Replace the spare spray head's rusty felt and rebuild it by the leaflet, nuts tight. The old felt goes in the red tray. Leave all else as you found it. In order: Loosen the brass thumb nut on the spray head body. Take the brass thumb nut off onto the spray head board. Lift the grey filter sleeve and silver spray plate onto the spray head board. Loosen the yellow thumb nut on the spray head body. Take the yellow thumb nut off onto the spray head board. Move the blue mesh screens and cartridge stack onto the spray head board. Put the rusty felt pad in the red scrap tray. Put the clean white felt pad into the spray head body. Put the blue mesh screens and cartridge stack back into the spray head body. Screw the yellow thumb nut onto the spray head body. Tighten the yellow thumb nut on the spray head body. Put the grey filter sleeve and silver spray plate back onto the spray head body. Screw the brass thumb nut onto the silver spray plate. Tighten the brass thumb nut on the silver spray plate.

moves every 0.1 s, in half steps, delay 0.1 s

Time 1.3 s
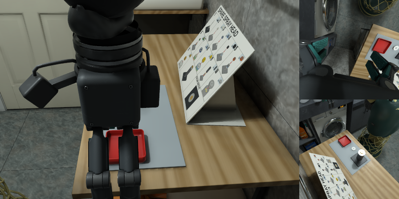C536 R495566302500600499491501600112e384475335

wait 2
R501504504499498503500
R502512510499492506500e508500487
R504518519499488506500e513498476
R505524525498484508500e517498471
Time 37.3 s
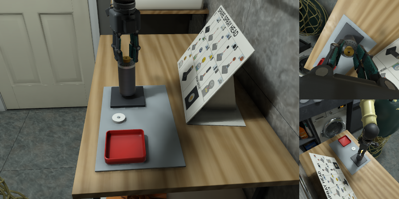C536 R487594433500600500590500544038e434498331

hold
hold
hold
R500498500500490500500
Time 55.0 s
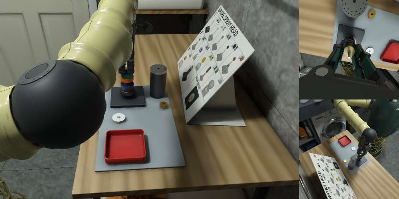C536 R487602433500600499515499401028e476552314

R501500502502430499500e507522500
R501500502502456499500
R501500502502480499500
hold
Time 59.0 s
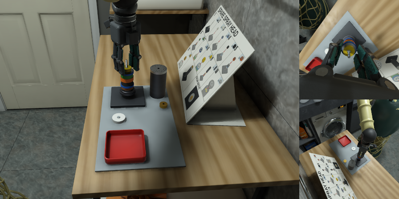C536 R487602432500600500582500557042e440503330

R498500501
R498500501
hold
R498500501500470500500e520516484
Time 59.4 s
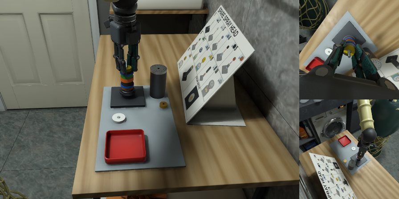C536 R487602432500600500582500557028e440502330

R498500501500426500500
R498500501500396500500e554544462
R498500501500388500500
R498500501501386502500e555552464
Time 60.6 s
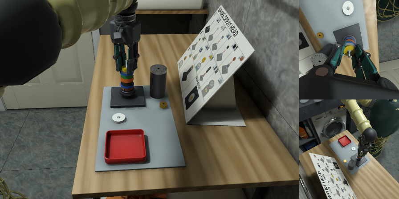C536 R487602433500600500407500537028e465529315

R499498498500394500500e526546492
R499498498500392500500
R502500499500394500500e523544494
R502500499500394500500
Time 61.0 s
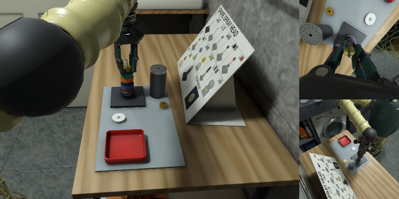C536 R487602433500600500409500458028e471539314

R502500499502394499500e519540496
R502500499502392499500e519544496
R502500499502394499500
R500500500502394499500e514536500
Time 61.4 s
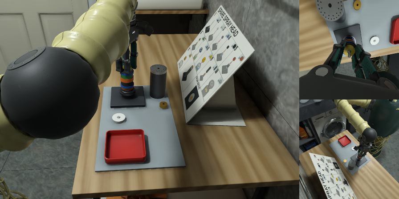C536 R487602433500600500468500405028e475548313

R500500500502392499500e516540501
R500500500502398499500
R501500502502420499500e510526500
R501500502500446500500
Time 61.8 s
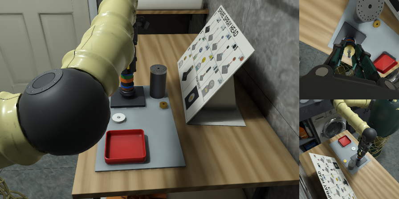C536 R487602433500600500545500411028e477555314

R501500502500472500500
hold
hold
R501500502500502500515
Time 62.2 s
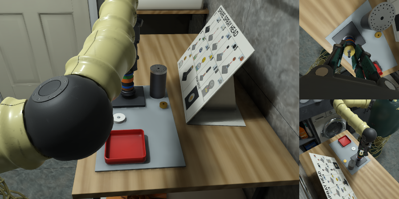C536 R487602433500600499566500425028e478557314

R501500502502502499514
hold
R499500498500500500500
R497500499500508500500
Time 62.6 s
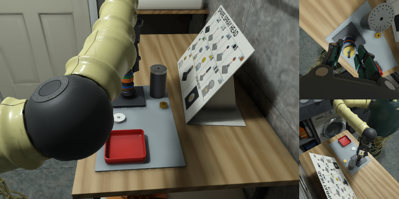C536 R487602433500600500566500425043e478557314

R498500501500544500500e497492499
R500498500499582503500
R500498500499600503500e489472498
R500498500500602500500e489470498
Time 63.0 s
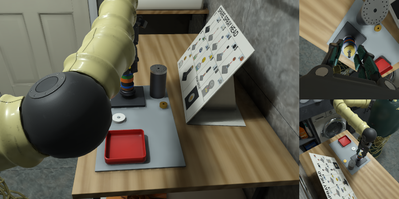C536 R487602433500600500539500408042e477554314

R500500500500602500500e489470498
R500498500500602500500e486466497
R499500498500604500500e484464499
R500498500500608500500e483462500
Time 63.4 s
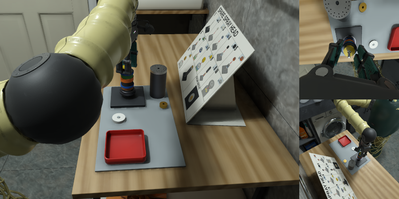C536 R487602433500600500463500407042e475548313

R498498501500606500500
R498500501500606500500e481460504
R500498500501608502500
R502500499501608502500e478460503
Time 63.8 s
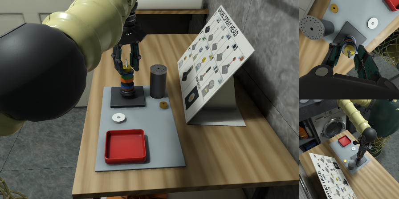C536 R487602433501600500407500463042e471539314

R500498500500608500500e476458507
R498498501498608501500
R499498498499608503500e471454511
R500500500500610500500e470458509
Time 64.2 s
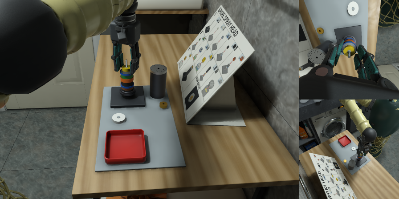C536 R487602433500600500409500542042e465529315

R500500500500608500500
R498498501500606500500e463452516
R498498501500606500500
R500500500501608502500e459454521
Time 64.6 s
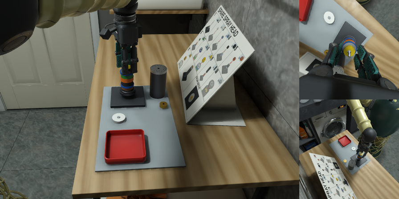C536 R487602433500600500469500595042e458519318

R500498500501608502500e459456521
R499498498500606500500
R500500500498594501500e456460528
R498500501500576500500
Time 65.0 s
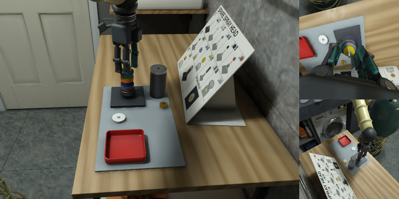C536 R487602432500600500548500588042e447508324

R502500499500556500500e475480517
R499498498500534500500
R500500500500516500500
hold
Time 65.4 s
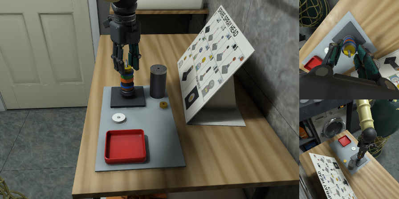C536 R487602432500600500581500558042e442504328

R498500501500500500500
hold
R500498500
hold
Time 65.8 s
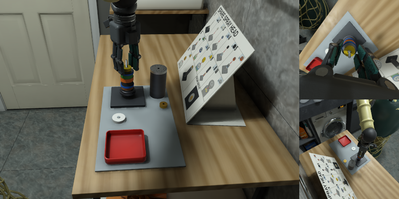C536 R487602432500600500582500557042e441503328

hold
hold
hold
R500500500500500500477
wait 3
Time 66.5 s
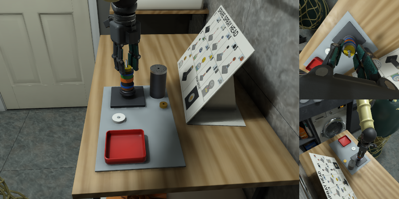C536 R487602432500600500582500557029e441503328

R500498500500486500500
R500498500500444500500e528522481
R500498500500406500500e549540469
R500498500500390500500
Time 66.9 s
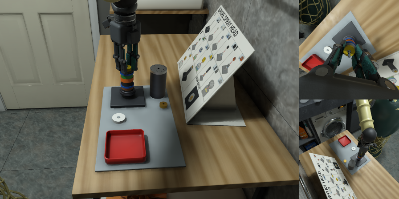C536 R487602432500600500571500571029e444505327

R500498500502390499500e550550467
R500498500502390499500
R500498500500388500500e548552474
R500498500502388499500
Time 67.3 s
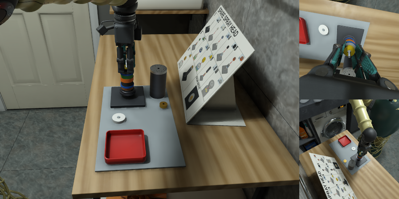C536 R487602433500600500494500600029e454516320

R500498500502390499500e540552480
R500498500500388500500
R500498500501388502500e536552485
R500498500500390500500e532550487
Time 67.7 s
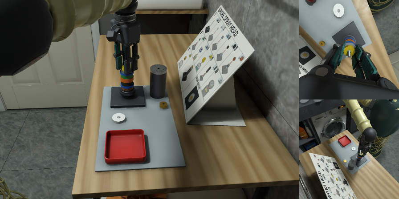C536 R487602433500600500422500562029e463527316

R500498500500394500500
R500498500500394500500e526544492
R500498500502392499500
R502498499502394499500e523542494
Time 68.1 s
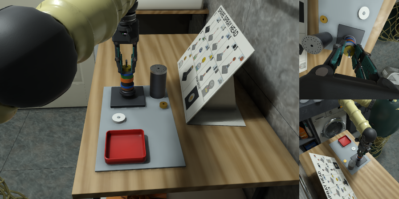C536 R487602433500600499401500485029e469537314

R500498500502394499500e520544498
R500498500500394500500e518540497
R500498500502394499500e516536499
R500498500502392499500e516538499
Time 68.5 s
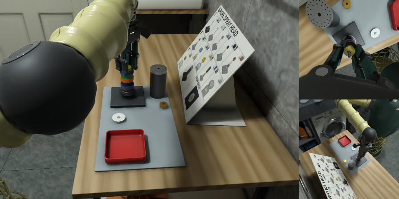C536 R487602433500600500442500419028e474546313

R500498500502392499500
R500498500502394499500e513532501
R500498500502394499500e513534501
R500498500502408499500
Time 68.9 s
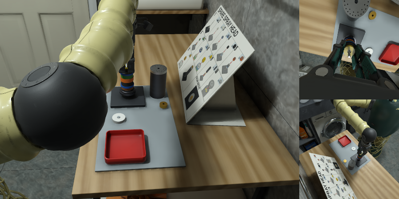C536 R487602433500600499518500402028e477553314

R501498502502434499500e506518501
R501498502502462499500
hold
hold
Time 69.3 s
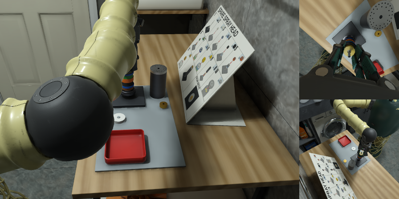C536 R487602433500600499565500424028e478558314

R500498500502500499515
R500498500502500499514
hold
hold
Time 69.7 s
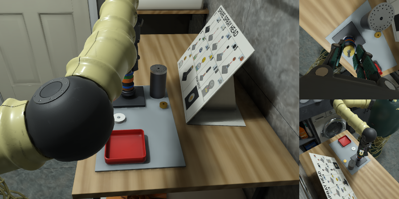C536 R487601433500600500566500425043e478557314

hold
R500500500500528500500
R500500500500570500500e494484499
R498500501500594500500
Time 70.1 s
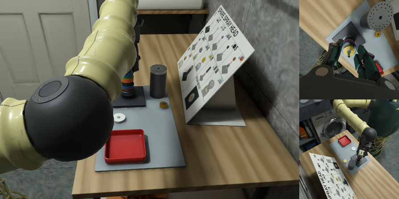C536 R487602433500600500559500420043e478556314

R500500500501602502500e491472497
R500498500501602502500e489470498
R500500500500604500500e487468499
R498498501500604500500
